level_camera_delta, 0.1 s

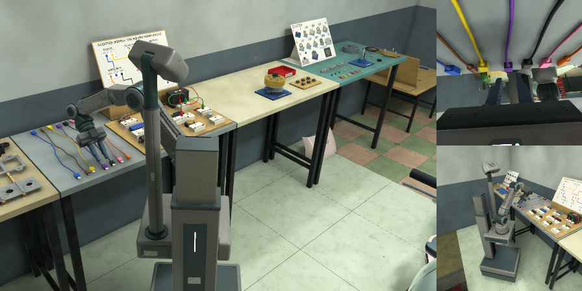R -441 910 1431, 52 65 -56, 73 -1 68, 26. Base. Camera 1808, 2 50 86, 100 -4 0

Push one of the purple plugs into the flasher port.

R501506499500500500500
